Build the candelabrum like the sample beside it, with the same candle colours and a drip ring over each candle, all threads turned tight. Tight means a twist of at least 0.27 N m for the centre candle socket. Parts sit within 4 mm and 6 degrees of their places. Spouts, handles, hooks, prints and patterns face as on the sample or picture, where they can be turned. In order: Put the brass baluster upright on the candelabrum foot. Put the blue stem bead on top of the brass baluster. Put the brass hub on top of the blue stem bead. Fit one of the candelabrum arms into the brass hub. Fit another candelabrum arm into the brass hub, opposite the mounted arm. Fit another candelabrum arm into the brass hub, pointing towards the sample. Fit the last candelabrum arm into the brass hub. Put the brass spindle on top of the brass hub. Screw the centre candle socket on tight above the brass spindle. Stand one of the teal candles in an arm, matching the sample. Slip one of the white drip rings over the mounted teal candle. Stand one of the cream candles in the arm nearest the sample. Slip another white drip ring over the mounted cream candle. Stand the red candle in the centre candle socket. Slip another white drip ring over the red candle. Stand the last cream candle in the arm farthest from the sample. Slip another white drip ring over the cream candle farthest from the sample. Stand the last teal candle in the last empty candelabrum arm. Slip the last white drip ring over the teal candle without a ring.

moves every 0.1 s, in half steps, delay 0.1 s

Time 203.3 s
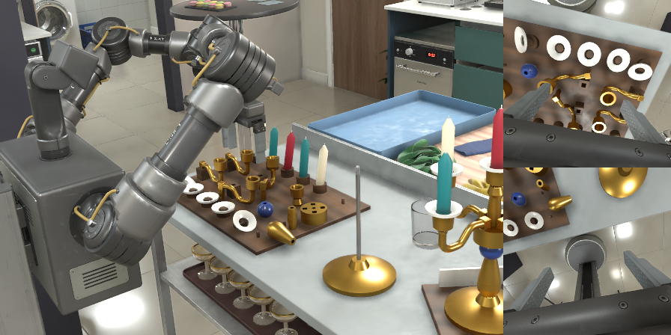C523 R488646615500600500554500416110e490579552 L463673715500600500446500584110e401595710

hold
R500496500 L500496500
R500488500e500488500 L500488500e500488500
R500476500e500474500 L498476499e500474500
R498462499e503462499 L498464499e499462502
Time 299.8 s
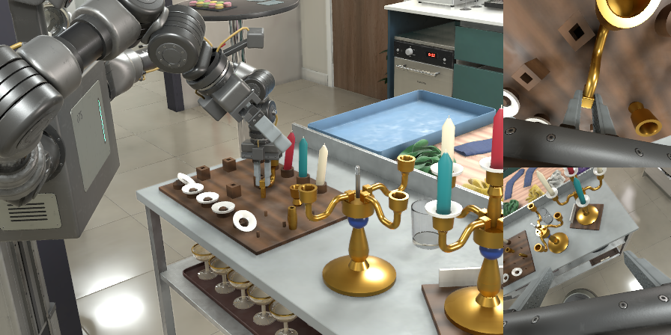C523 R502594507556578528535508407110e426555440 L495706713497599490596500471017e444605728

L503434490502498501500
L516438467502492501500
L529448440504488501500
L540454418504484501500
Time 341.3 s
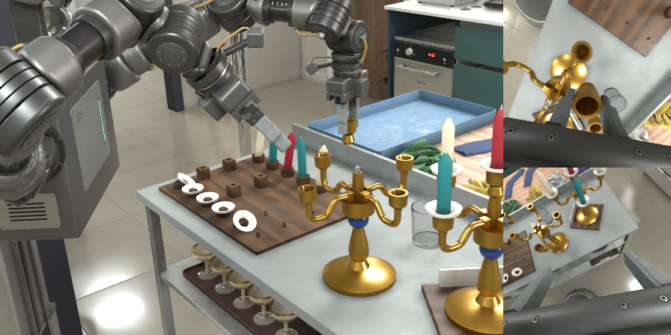C523 R502594507556578528535508407110e427556440 L547638625500600500559500581039e485566644

L506486414501460498500e496516413
L507516418500464500500e499530422
L508532427500468500500e500534439
L504540453500480500500e503528470
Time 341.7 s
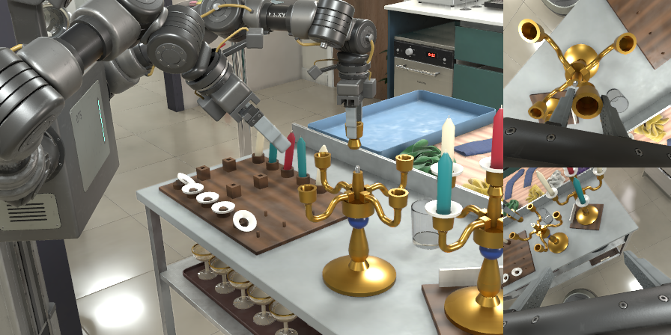C523 R502594507556578528535508407110e427556440 L548637607500600501534499594039e484568625

L503536478498490499500e506518495
L499522496498496499500
L499506502
hold
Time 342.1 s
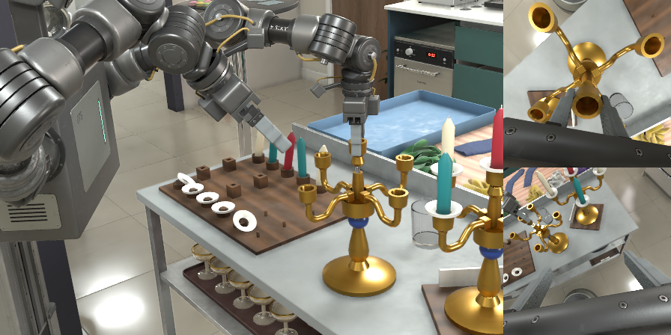C523 R502594507556578528535508407110e427556440 L549643602500600500527500596039e485573621

hold
hold
hold
hold
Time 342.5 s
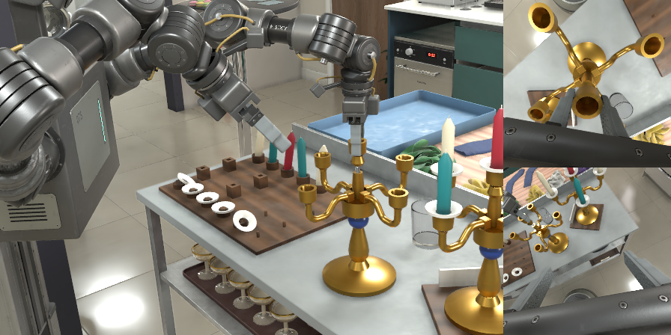C523 R502594507556578528535508407110e427556440 L549643602500600500527500596039e485573621

L497498501
hold
L497498501
hold
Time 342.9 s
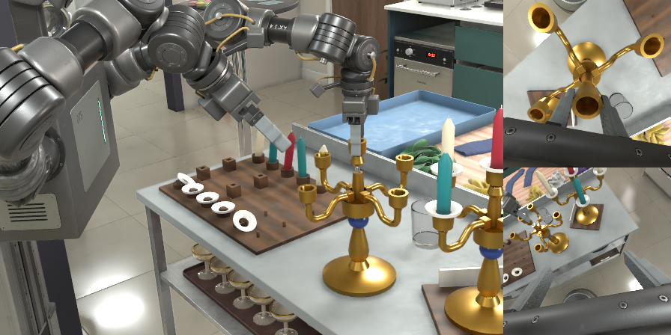C523 R502594507556578528535508407110e427556440 L549643602500600500527500596039e485572621

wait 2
L500500500
L499504502
L499508502501500498500
L498514499
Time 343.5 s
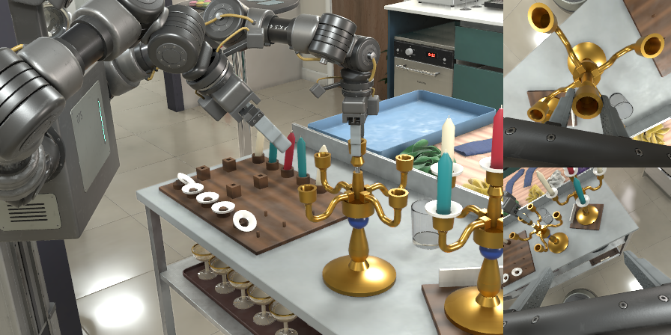C523 R502594507556578528535508407110e427556440 L549643602500600500527500596039e485573621

L498518499
hold
hold
L497502501500516500500
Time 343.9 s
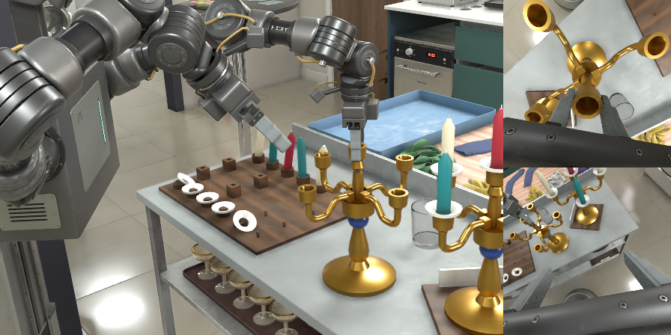C523 R502594507556578528535508407110e427556440 L549646602501600500527499596039e486573623

L497500501499536502500
L497500501499568502500
L497500501502594501500e496488505
L497500501502606501500
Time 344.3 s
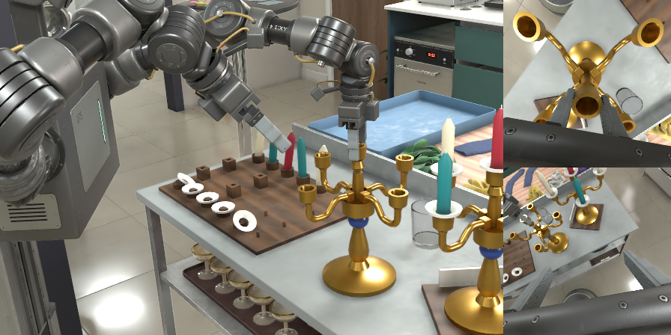C523 R502594507556578528535508407110e427556440 L549646602501600500551499586039e485571624

L497500501502608501500e501500498
L499500502502610501500e502506494
L499500502502608501500e500504494
L499500502502610501500e499502496
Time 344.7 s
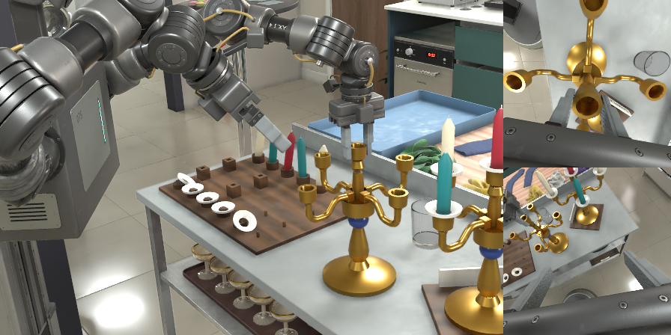C523 R502594507556578528535508407110e427556440 L549646602501600500596499526039e485571624

L499500502502610501500e499500496
L499500502502608501500e499498497
L499500502502608501500e499500497
L499500502502610501500e501504498
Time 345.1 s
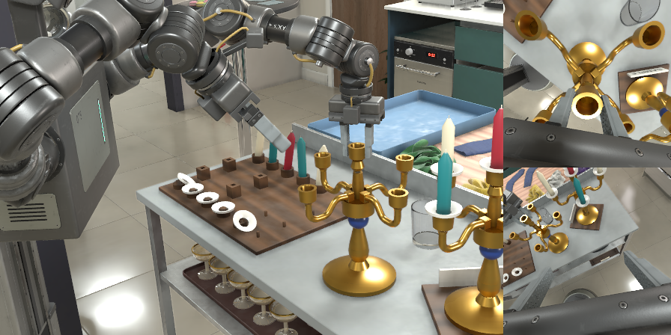C523 R502594507556578528535508407110e427556440 L549646602501600500587499450039e485570624

L499500502502610501500e501500498
L499500502503610499500e501502496
L499500502503608499500e500500494
L501500503503610499500e499500496
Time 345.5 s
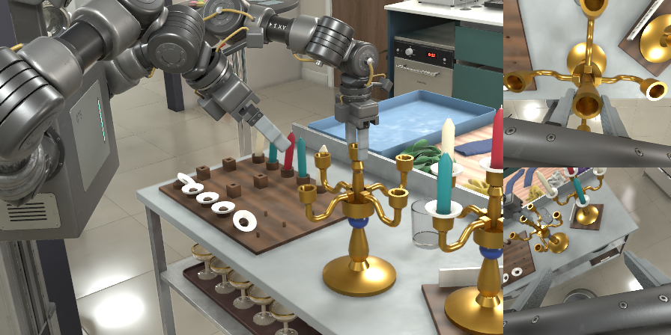C523 R502594507556578528535508407110e427556440 L549646602501600500526499403039e485571625

L499500502503612499500e500498494
L499500502503610499500e499498496
L500500500503608499500e499498497
L500500500503610499500e498496493
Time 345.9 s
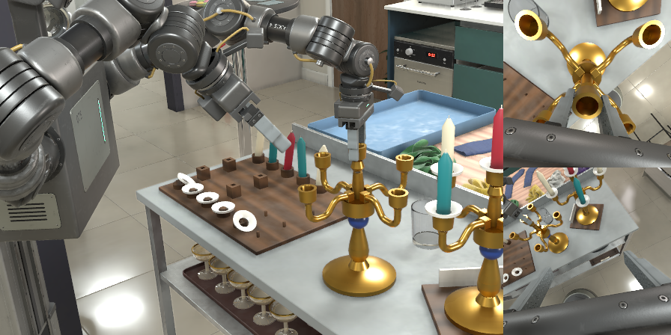C523 R502594507556578528535508407110e427556440 L549646602500600499450500414039e485571625

L500500500503610499500e499498496
L500500500503610499500e499500497
L500500500503608499500e498498499
L500500500503608497500e497494501
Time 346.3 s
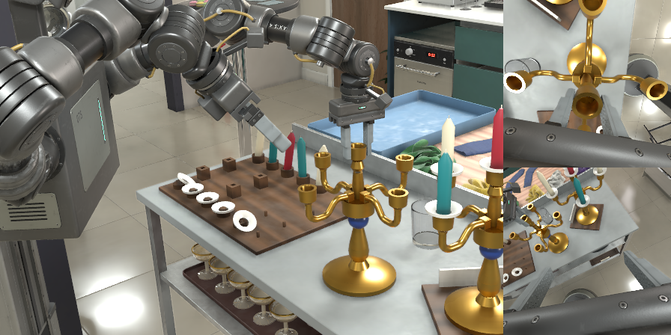C523 R502594507556578528535508407110e427556440 L549646603500600499403500475039e485571624

L500500500503610497500
L500500500501610498500
L500502500500602500510
L500502500500566500500
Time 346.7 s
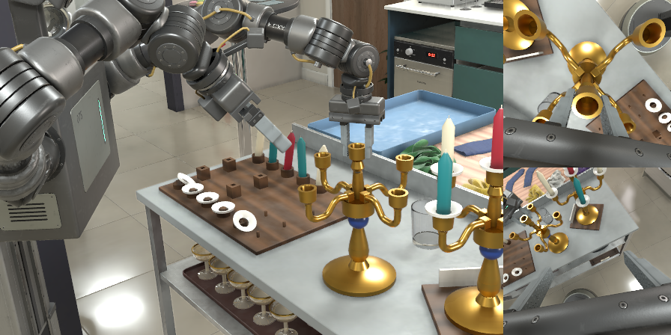C523 R502594507556578528535508407110e427556440 L549646603500600501414500551039e484568625

L500502500500526500500
L500500500
hold
hold
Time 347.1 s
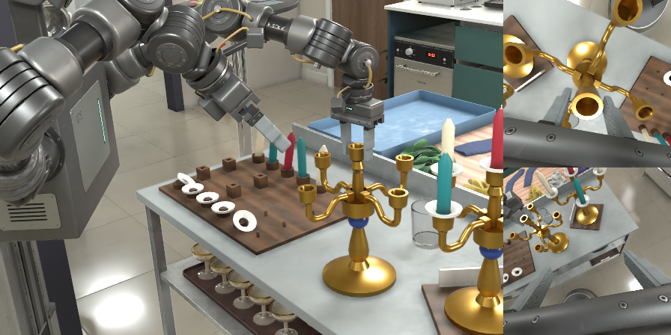C523 R502594507556578528535508407110e427556440 L549646602500600501433500574049e484568624

L499500502499456497500
L499500502499412497500
L499500502500392500500
L500500500500392500500e509536478
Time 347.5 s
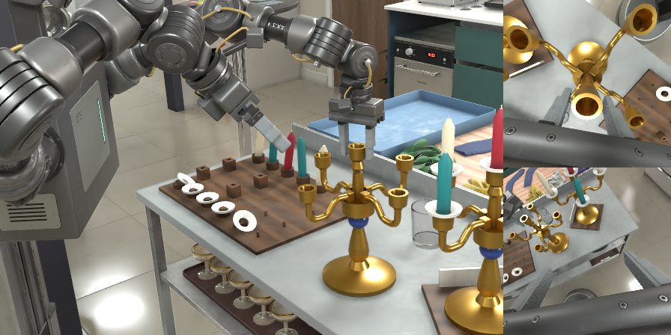C523 R502594507556578528535508407110e427556440 L549646603501600500414501551049e485570625

L499500497500394500500e507528485
L498500499498394499500e504514493
L499498502498392499500e501502498
L499500502498392499500e500498500
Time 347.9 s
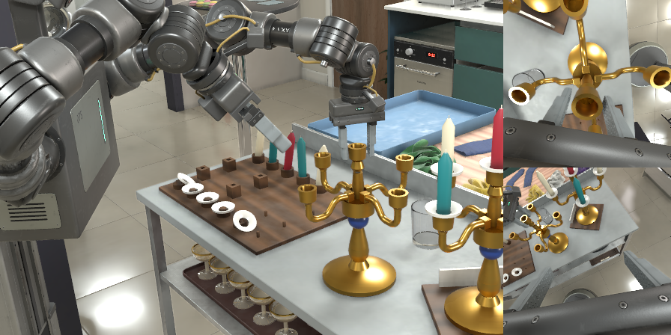C523 R502594507556578528535508407110e427556440 L549646602501600500403501476049e486575622

L499500502500392500500e499498497
L500500500500392500500e499498497
L500500500500392500500e499500502
L500498500501390498500e500500500
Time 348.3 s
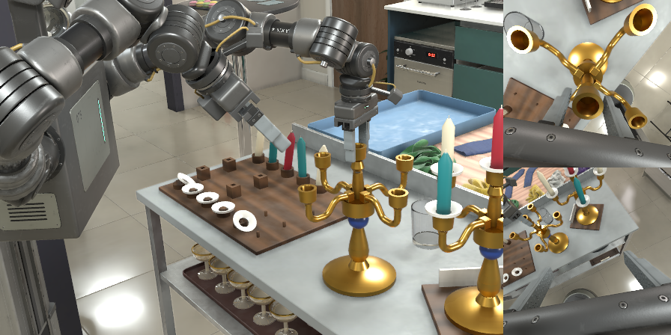C523 R502594507556578528535508407110e427556440 L549646603501600500448501414049e486575622

L500498500501392498500e500500500
L500500500498392499500e500500500
L499500502498392499500e500500500
L499500502500390500500e499500502
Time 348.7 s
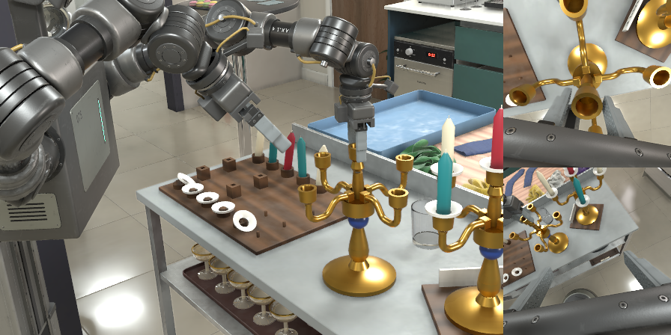C523 R502594507556578528535508407110e427556440 L549646602501600501524500403049e486575622

L500500500500392500500e500502500
L500500500500392500500e500500500
L500500500498392499500e500500500
L498500499498392499500e500500500
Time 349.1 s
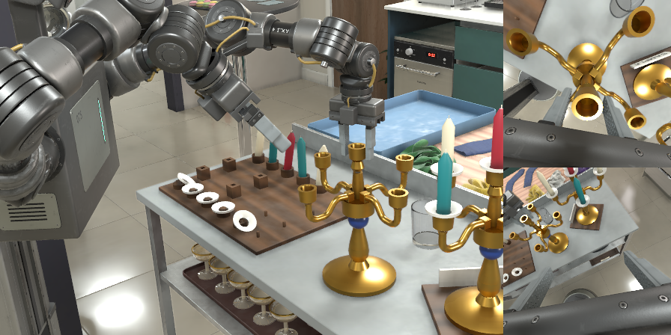C523 R502594507556578528535508407110e427556440 L549646603501600501585500448049e486575622

L498500499500390500500e499500502
L500498500500392500500e499496497
L500498500500390500500e500502500
L500500500498392499500e502504501
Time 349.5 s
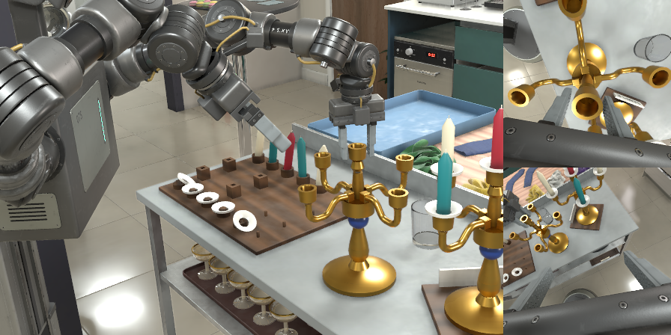C523 R502594507556578528535508407110e427556440 L549646602500600501597500524049e486575622

L500500500500392500500e500502500
L499500502500392500500e500502500
L497500501500392500500e499498502
L500500500498390499500e501498504
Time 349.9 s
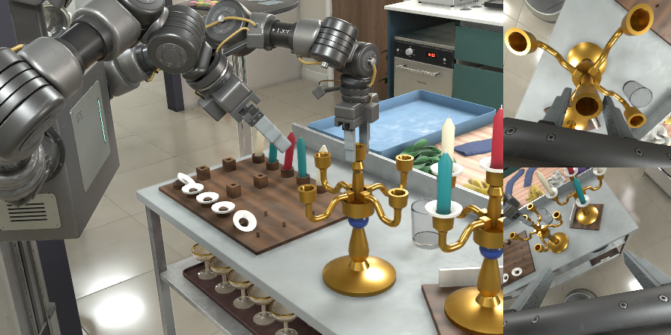C523 R502594507556578528535508407110e427556440 L549646602500600501553499585049e486575622

L500500500498390499500
L500500500500398500500e502510494
L498502499500436500500
hold
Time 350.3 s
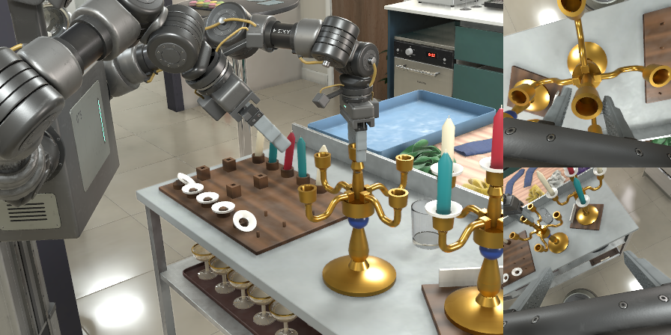C523 R502594507556578528535508407110e427556440 L549646602500600500478500598049e486576621

L499500502500496500500
L499498502500500500488
hold
L500500500
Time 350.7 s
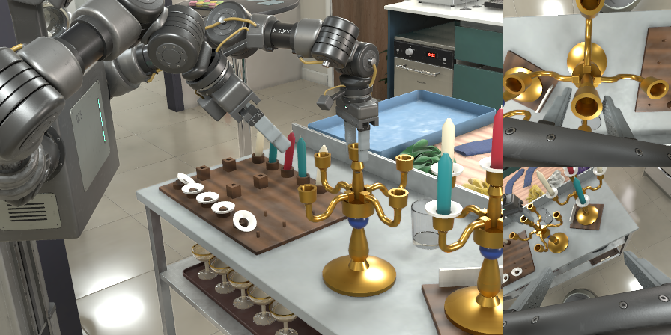C523 R502594507556578528535508407110e427556440 L549646603500600500468500595049e486576621

hold
hold
hold
L500500500500546500492
L500500500500592500500
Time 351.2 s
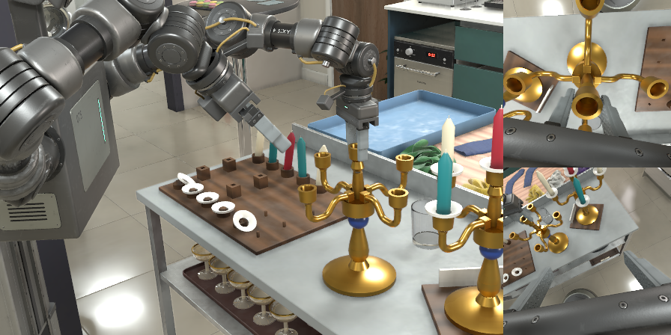C523 R502594507556578528535508407110e427556440 L549646602500600501468500595039e486576621

L500500500500612500500
L499500502502614501504e495482509
L499500502502614501500e497494501
L499500502502612501500e499498497
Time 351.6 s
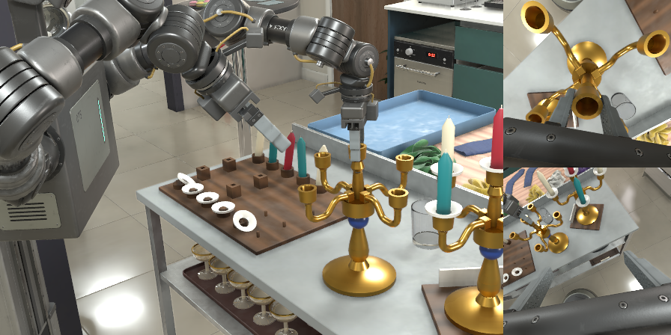C523 R502594507556578528535508407110e427556440 L549646602501600500549500587039e485571624

L499500502502612501500e499500496
L499500502502614501500e499500496
L500500500503616499500e499498497
L500500500503614499500e498498499
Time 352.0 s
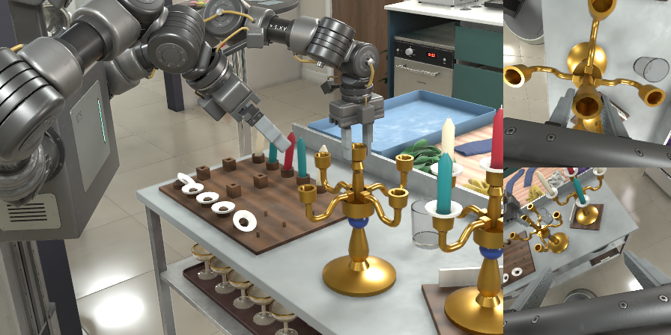C523 R502594507556578528535508407110e427556440 L549646602500600500594500534039e485571624

L500500500503614499500e500502500
L500500500503614499500e500500500
L500500500500616500500e499496502
L500500500500616500500e501498504
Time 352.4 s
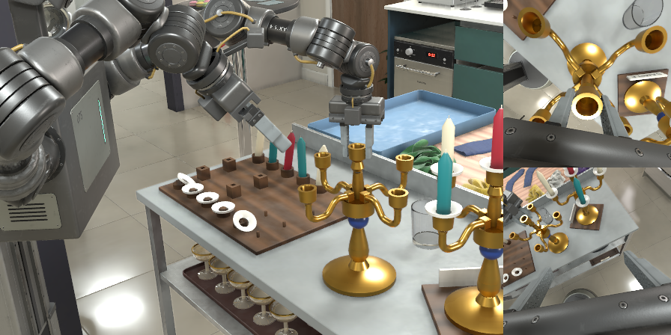C523 R502594507556578528535508407110e427556440 L549646602500600501589500454039e485571624

L500500500500614500500e501500503
L500500500500614500500e501502503
L499500502502616501500e500502500
L499500502502616501500e500500500
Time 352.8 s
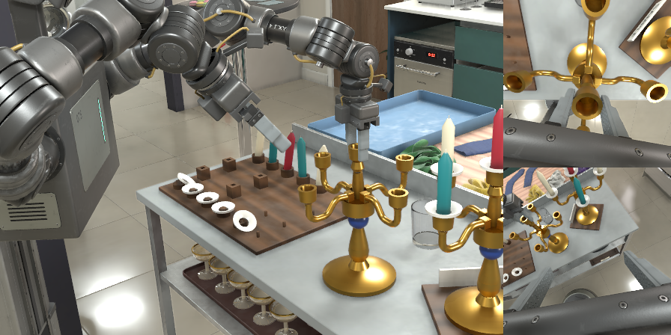C523 R502594507556578528535508407110e427556440 L549646602501600500526500404039e485571624

L499500502502614501500e498498499
L499500502502614501500e499500497
L499500502502612501500e499500497
L499500502502614501500e500502500
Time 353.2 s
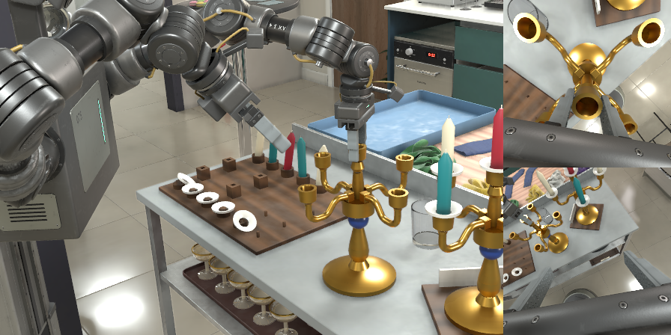C523 R502594507556578528535508407110e427556440 L549646602501600500438500422039e485571625

L499500502503614499500e500500500
L499500502503614499500e499498497
L499500502503614499500e499498496
L500500500503616499500
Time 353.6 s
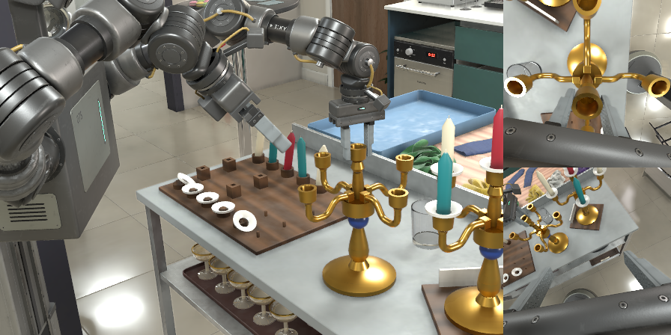C523 R502594507556578528535508407110e427556440 L549646602500600500402500481039e485571625

L500500500501614498500e496486505
L500500500501608498510
L499500502501568498500
L499500502501526498500
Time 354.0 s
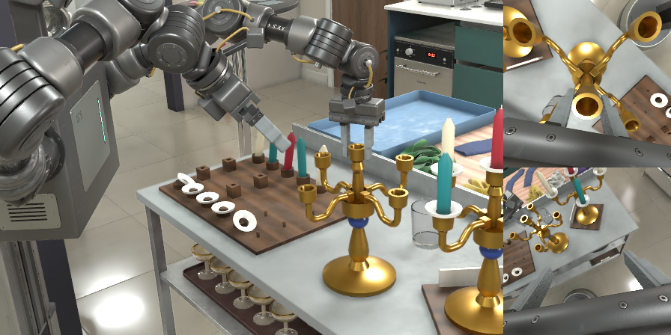C523 R502594507556578528535508407110e427556440 L549646602500600500419500558039e484569625

L500500500500504500500
hold
hold
hold
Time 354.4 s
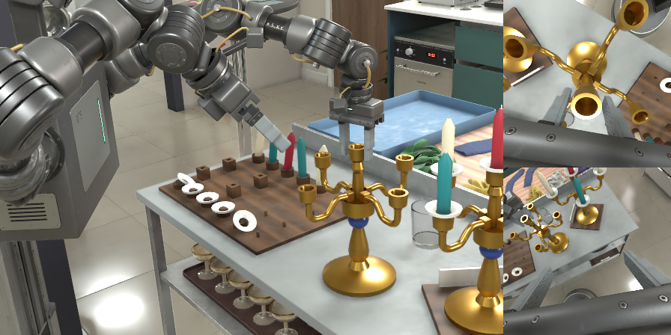C523 R502594507556578528535508407110e427556440 L548646602500600501426500568049e484568625

hold
L500500500498454499500
L500500500499408497500e510526495
L501500503500386500500
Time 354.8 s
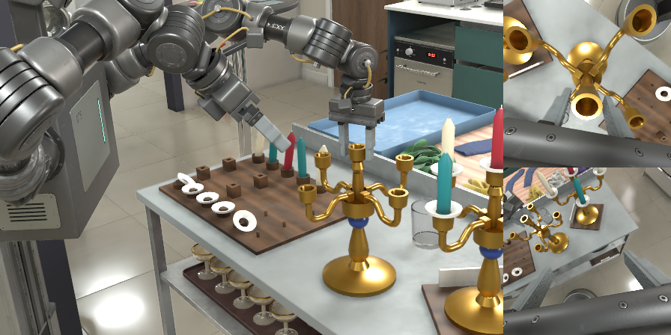C523 R502594507556578528535508407110e427556440 L549646602501600500414501550049e484568625

L500500500500388500500
L501500498500388500500e504518489
L498500499500386500500e501506496
L497500501500386500500e500502500
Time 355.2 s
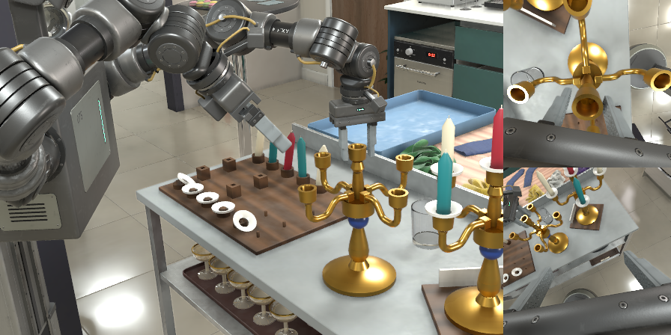C523 R502594507556578528535508407110e427556440 L549647602501600501404501471049e486574622

L497500501498386499500e502502501
L499500502499386497500e502504501
L501500503501386498500e500500500
L500500500500386500500e499498497
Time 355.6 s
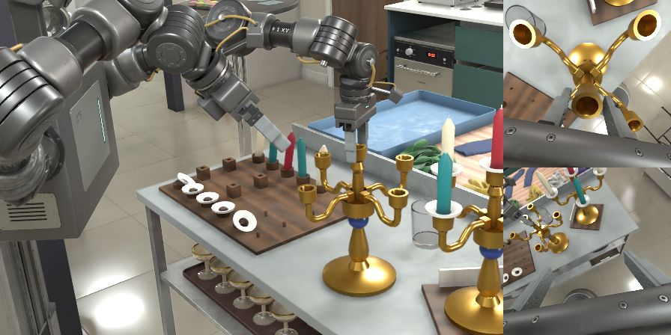C523 R502594507556578528535508407110e427556440 L549646603501600500456501410049e486575623

L500498500498388499500e500498500
L500498500498388499500e500500500
L499500502500386500500e499500497
L500500500500386500500e499502496
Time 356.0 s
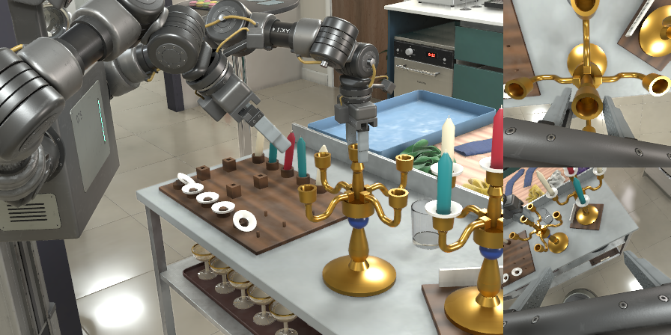C523 R502594507556578528535508407110e427556440 L549646603501600501545500411049e486575622

L500500500500386500500e500502500
L500500500498386499500e501502503
L498500499500386500500e500500500
L498500499500386500500e499498497
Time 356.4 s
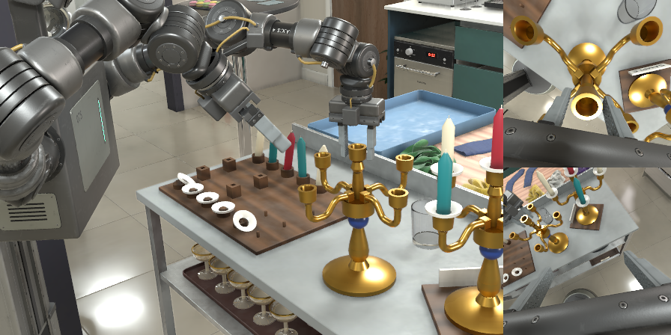C523 R502594507556578528535508407110e427556440 L549646602501600500593500462049e486575622

L500500500500386500500e499500502
L499500502498386499500e501500503
L499498502498386499500e501500503
L500500500500386500500e499500502
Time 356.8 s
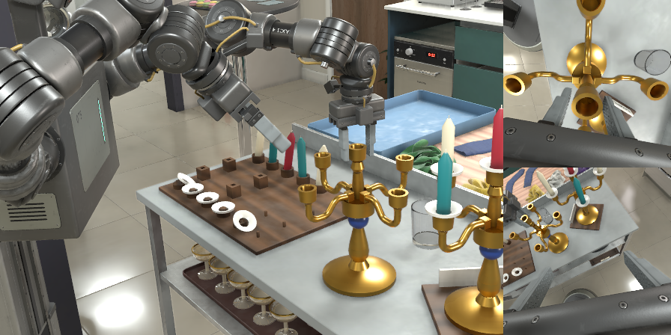C523 R502594507556578528535508407110e427556440 L549646602500600500591500543049e486575622

L500500500500386500500e499502496
L498500499500386500500e500500500
L498500499500386500500e499498502
L500500500500388500500
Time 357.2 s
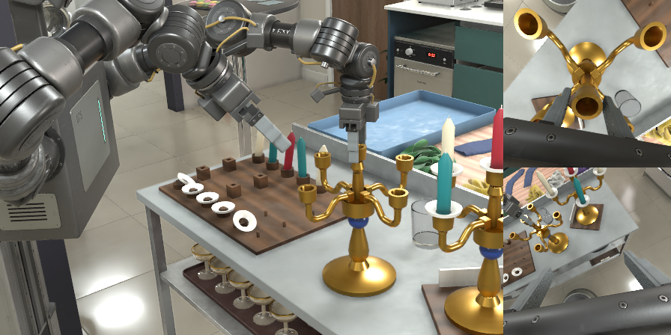C523 R502594507556578528535508407110e427556440 L549646602500600500530499595049e486575622

L499500502499394497500e504514495
L500500500499432497500e503504505
L501498503500474500500
hold
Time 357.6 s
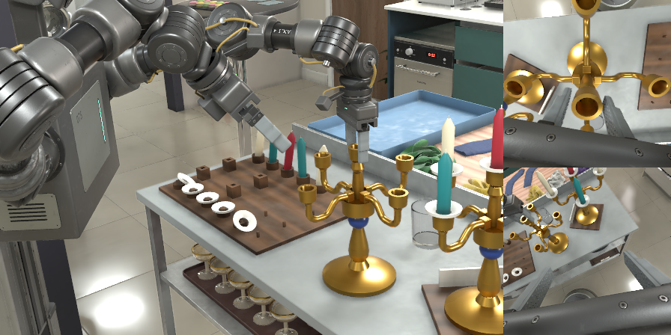C523 R502594507556578528535508407110e427556440 L549646602501600500471500596049e487577621

L498500499500500500488
hold
hold
hold
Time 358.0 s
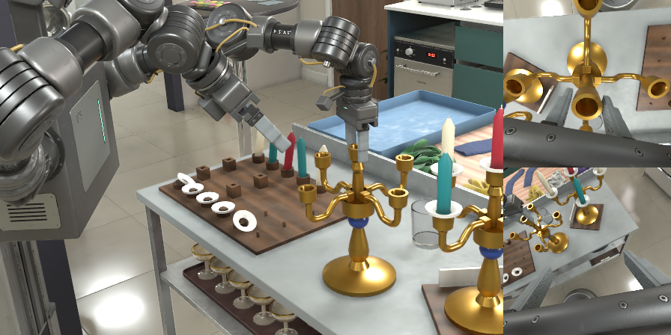C523 R502594507556578528535508407110e427556440 L549646602501600500470500595039e486577621

hold
hold
L500500500500546500493
L500500500500592500500
L500500500500612500500
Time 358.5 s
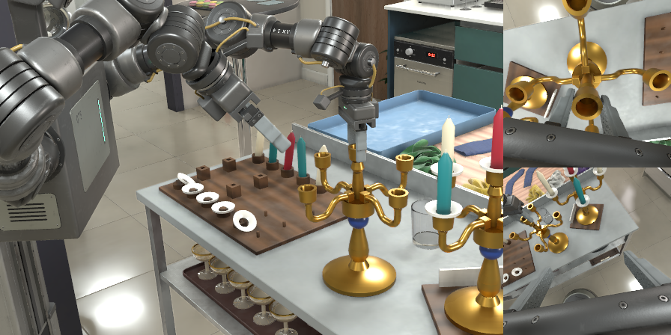C523 R502594507556578528535508407110e427556440 L549646602501600500491500600039e486576622

L500500500502614501500
L500500500502612501500e496486501
L500500500502612501500e499500496
L500500500502612501500e500502494
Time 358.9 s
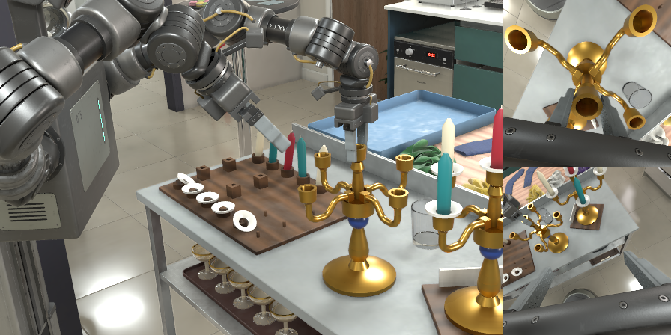C523 R502594507556578528535508407110e427556440 L549647602501600500574500568039e485571625

L500500500502612501500e499500496
L500500500502612501500e499500496
L500500500503614499500e500500494
L500500500503614499500e499502496
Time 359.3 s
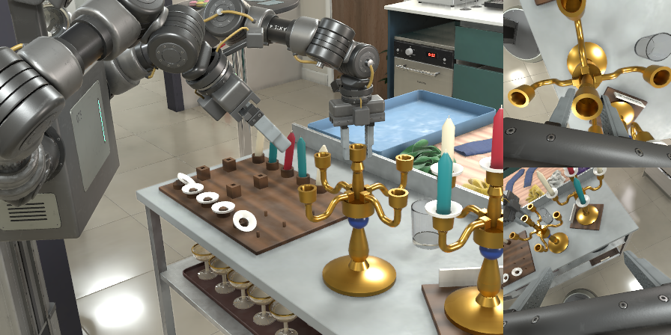C523 R502594507556578528535508407110e427556440 L549647603500600500600500503039e485571624

L500500500503614499500e499500497
L500500500503614499500e500500500
L500500500502612501500e499500502
L498500499500612500500e499496502
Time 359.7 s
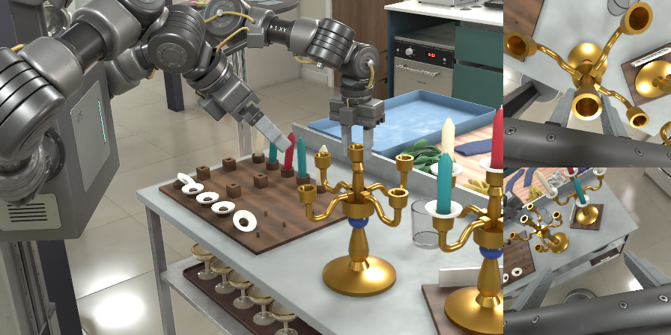C523 R502594507556578528535508407110e427556440 L549647603501600501570500429039e485571624

L498500499500614500500e499498502
L498500499502614501500e500502500
L498500499502614501500e501502498
L497500501502612501500e501500498
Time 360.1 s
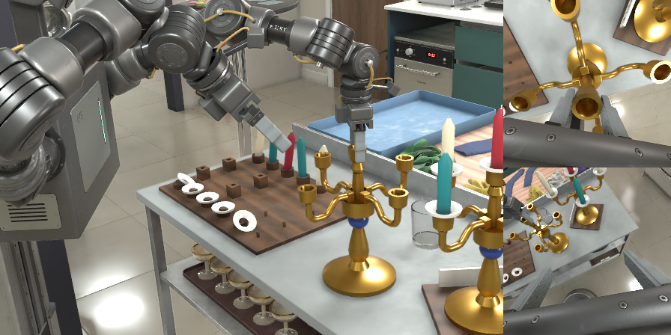C523 R502594507556578528535508407110e427556440 L549647602501600500496500400039e485571624

L497500501502614501500e501500498
L497500501502614501500e499500497
L499500502503612499500e499498497
L499500502503612499500e499500496
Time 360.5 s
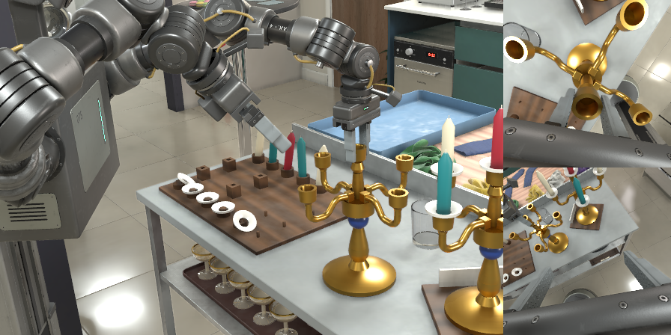C523 R502594507556578528535508407110e427556440 L549647602501600500424500435039e485571625

L499500502503612499500e500498494
L499500502503614499500e501502498
L499500502503614499500
L499500502503614499500e495486503
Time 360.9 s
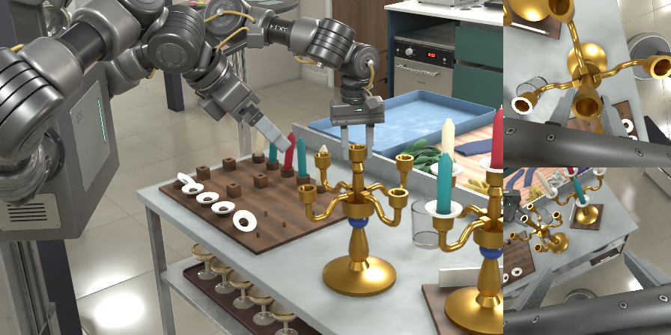C523 R502594507556578528535508407110e427556440 L549647602500600500401500511039e485571625

L499500502501604498510
L499500502501568498500
hold
hold
